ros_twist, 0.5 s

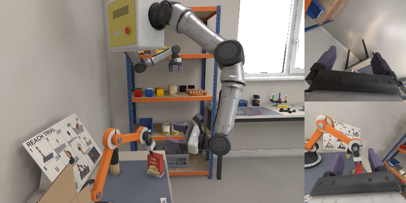R -151 -435 258, -38 92 6, 81 30 50, 65. L 542 187 454, 0 0 -100, 0 -100 0, 94. Base. Camera -658 -903 536, 64 74 -21, 76 -65 -2

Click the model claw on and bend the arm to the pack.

right_twist: {linear: {x: -0.031, y: -0.132, z: 0.157}, angular: {x: 0.12, y: 0.05, z: 0.08}}
right_gripper: {position: 0.065}
left_twist: {linear: {x: 0.000, y: 0.000, z: 0.000}, angular: {x: 0.00, y: 0.00, z: 0.00}}
left_gripper: {position: 0.094}
cmd_vel: {linear: {x: 0.000, y: 0.000}, angular: {z: 0.000}}
